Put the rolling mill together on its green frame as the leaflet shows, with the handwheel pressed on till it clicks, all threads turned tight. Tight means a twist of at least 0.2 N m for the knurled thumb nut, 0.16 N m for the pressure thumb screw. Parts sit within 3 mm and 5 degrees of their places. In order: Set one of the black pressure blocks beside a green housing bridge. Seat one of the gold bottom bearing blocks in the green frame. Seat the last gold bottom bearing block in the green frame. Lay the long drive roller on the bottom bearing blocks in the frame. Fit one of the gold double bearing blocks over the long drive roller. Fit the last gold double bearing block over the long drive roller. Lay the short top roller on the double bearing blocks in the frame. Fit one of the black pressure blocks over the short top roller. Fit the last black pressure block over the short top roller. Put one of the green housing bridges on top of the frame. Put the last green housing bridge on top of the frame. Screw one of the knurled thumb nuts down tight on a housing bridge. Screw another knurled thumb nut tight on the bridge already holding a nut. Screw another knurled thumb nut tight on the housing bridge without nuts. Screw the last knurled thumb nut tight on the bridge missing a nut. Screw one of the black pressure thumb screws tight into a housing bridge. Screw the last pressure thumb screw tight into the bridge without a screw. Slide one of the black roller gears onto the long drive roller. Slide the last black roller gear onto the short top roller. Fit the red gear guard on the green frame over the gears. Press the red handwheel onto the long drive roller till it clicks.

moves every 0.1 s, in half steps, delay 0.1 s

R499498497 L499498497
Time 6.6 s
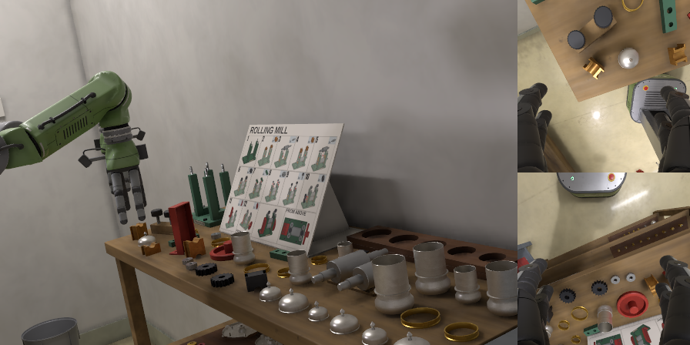C510 R422568598500600500485500599126t518426647i518574647m482574647r482426647e368521545 L395568700500600500515500401126t518574647i518426647m482426647r482574647e347523642

R505498486500504500500
R514496466498510499500
R525494442499518497500 L497498498
R535490420499526497500
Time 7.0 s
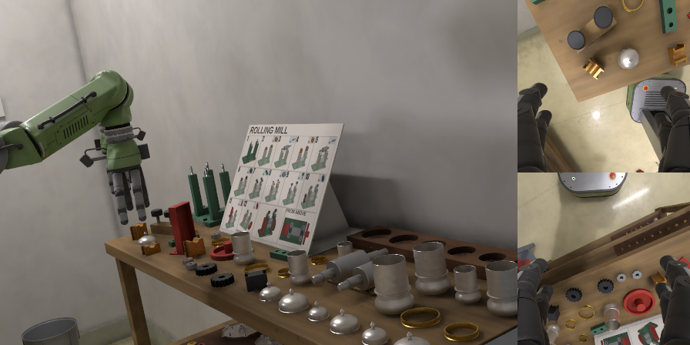C510 R424567593500600499490501599126t518426647i518574647m482574647r482426647e368521544 L395568700500600500515500401126t518574647i518426647m482426647r482574647e347523642

R541490404498530496500e504508466
R543488401498532496500e507512468 Le502500501
R539490401498532496500
R537488399496532495500
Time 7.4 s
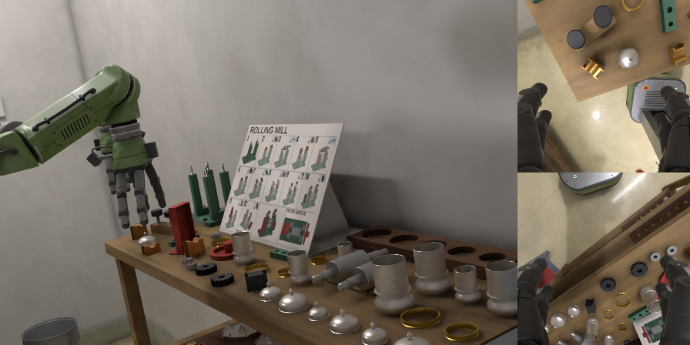C510 R434565574503600499513501599126t518426647i518574647m482574647r482426647e368523536 L395568699500600500515500401126t518574647i518426647m482426647r482574647e347523642

R531488398496534495500
R526488394496534495500
R522490394498534496500
R517490393499534494500
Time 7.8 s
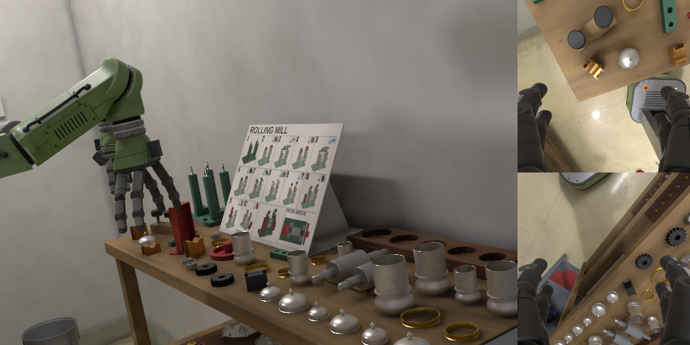C510 R440563552506600496537501593126t518426647i518574647m482574647r482426647e368524529 L395568700500600500515500401126t518574647i518426647m482426647r482574647e347523642

R513488393499534494500
R508488392497534493500
R503490393497534493500
R498490392498534496500
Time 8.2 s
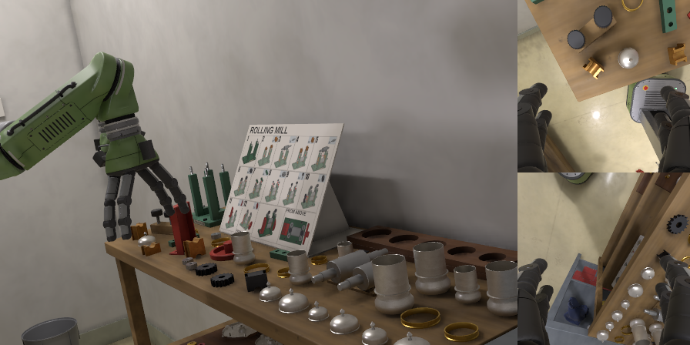C510 R443561529509599495559499581126t518426647i518574647m482574647r482426647e366525522 L395568699500600500515500401126t518574647i518426647m482426647r482574647e347523642

R494488392499532494500
R488490393499532494500
R483490394499532494500
R478490393499532494500
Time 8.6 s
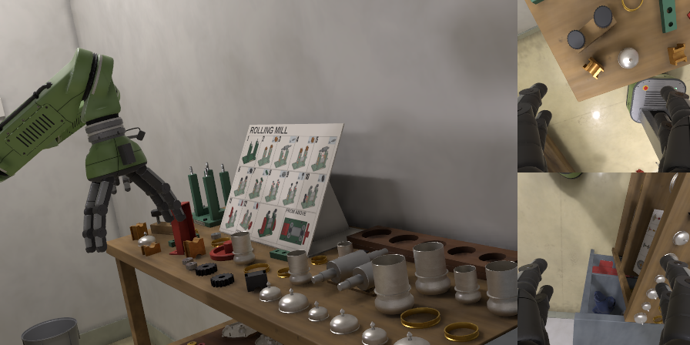C510 R441559506511599492577496564126t518426647i518574647m482574647r482426647e364526516 L395568699500600500515500401126t518574647i518426647m482426647r482574647e347523642

R476488394500532493500
R472490396500532493500
R468490398501532496500
R465490399501530496500
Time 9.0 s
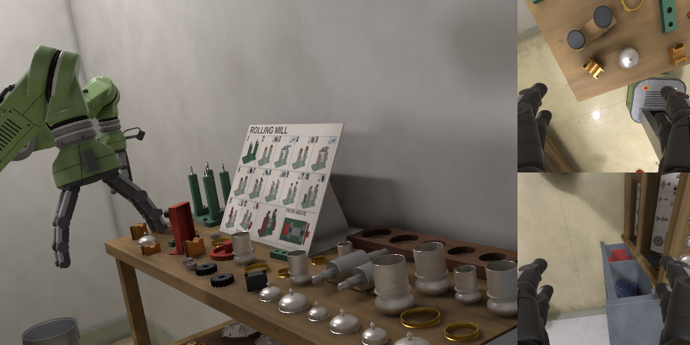C510 R436557483514599491590491544126t518426647i518574647m482574647r482426647e361528511 L395568699500600500515500401126t518574647i518426647m482426647r482574647e347523642

R462490399499530494500
R460490403500530493500
R465492416502524494500
R472494435501518496500
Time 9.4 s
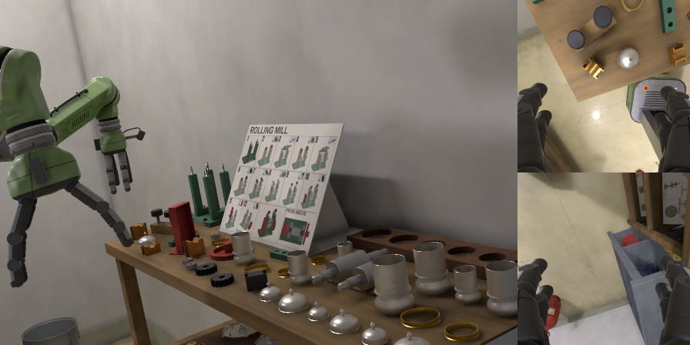C510 R428555462516598489596487523126t518426647i518574647m482574647r482426647e360529506 L395568699500600500515500401126t518574647i518426647m482426647r482574647e347523642

R481496460498512499500
R491496484
hold
hold
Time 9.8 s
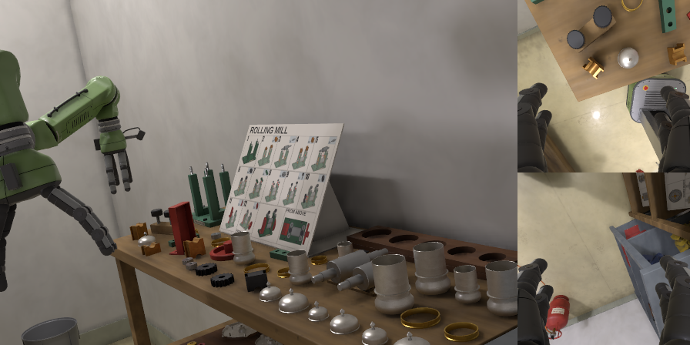C510 R425554454517598487598486516126t518426647i518574647m482574647r482426647e360529503 L395568699500600500515500401126t518574647i518426647m482426647r482574647e347523642

hold
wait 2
R497500498
hold
hold
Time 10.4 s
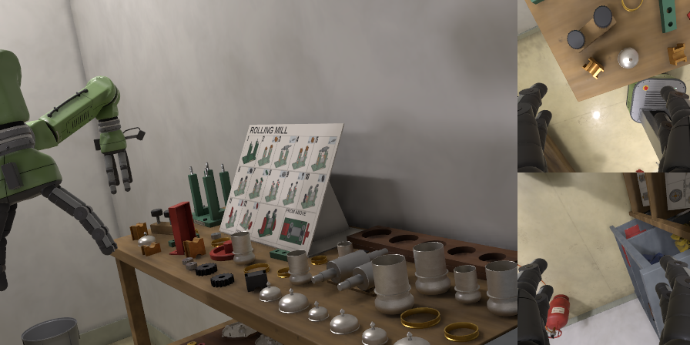C510 R425554455516598487598486516126t518426647i518574647m482574647r482426647e360529503 L395568699500600500515500401126t518574647i518426647m482426647r482574647e347523642

hold
B503503504
B510509513
B520518526
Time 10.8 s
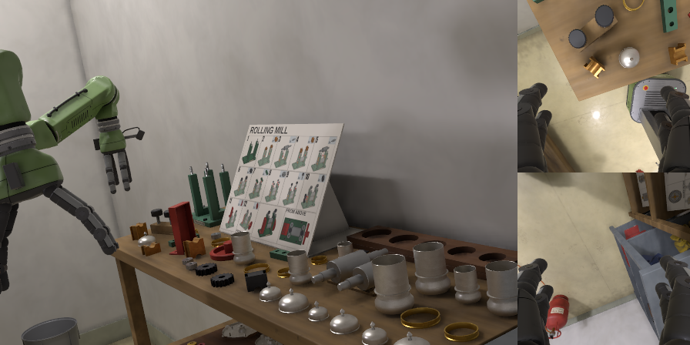C510 R427554456517598488597485517126t518426647i518574647m482574647r482426647e361529503 L394567700500600500516500401126t518574647i518426647m482426647r482574647e347523642

B530527539
B537535549
B542541556
B545544559
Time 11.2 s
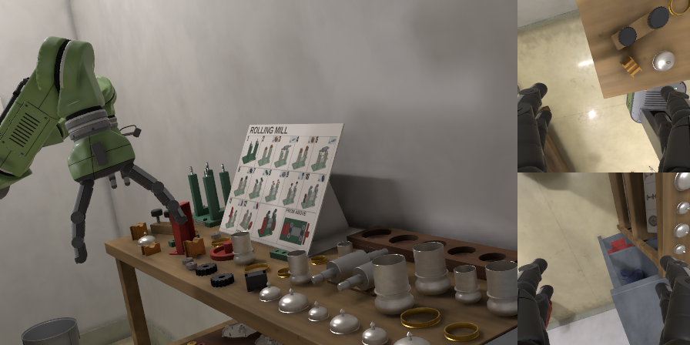C510 R450554485518598490595485529126t518426647i518574647m482574647r482426647e376529521 L388568724500600500528500404126t518574647i518426647m482426647r482574647e348523658

B545543560
B542540557
B537536551
B531530542
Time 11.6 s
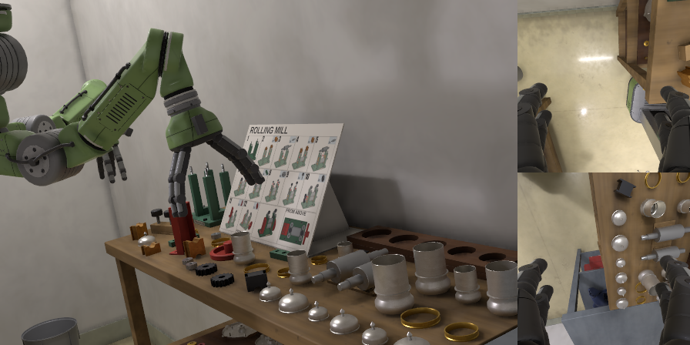C510 R477554533519598492588486545126t518426647i518574647m482574647r482426647e398529555 L374568757500600500544500410126t518574647i518426647m482426647r482574647e346523684

B522521530
R497500493 B513511517
hold
R499502487503500499500
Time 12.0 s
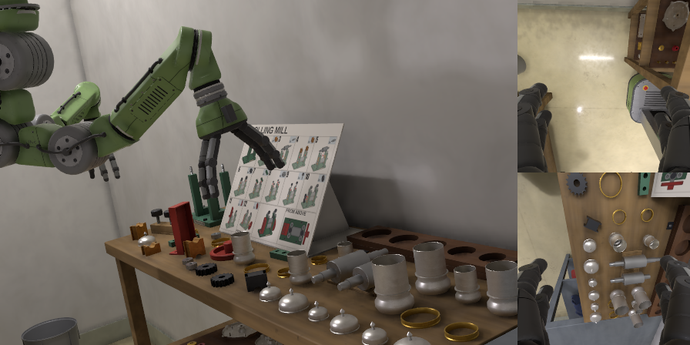C510 R486554556520598494584486552126t518426647i518574647m482574647r482426647e407529574 L365569771500600499551499414126t518574647i518426647m482426647r482574647e342523698

hold
hold
hold
hold
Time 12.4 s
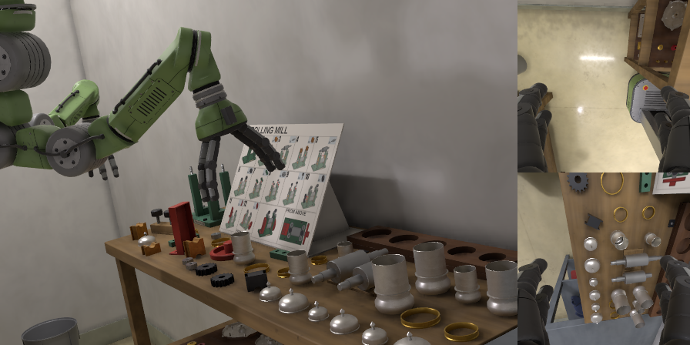C510 R485554553520598495584485551126t518426647i518574647m482574647r482426647e407529574 L366567768500600500551500414126t518574647i518426647m482426647r482574647e343523698

hold
hold
hold
hold
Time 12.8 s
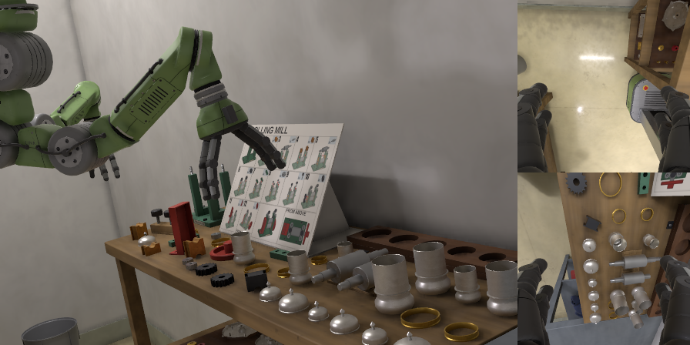C510 R486554554520598494584486552126t518426647i518574647m482574647r482426647e407529574 L366568770500600500551500414126t518574647i518426647m482426647r482574647e343523698

R498504499 L499502497
R500516500e502516501 L500516500e502516501
R500530500e502532501 L499534502e502532501
R498540499e500542500 L497542501e500542500
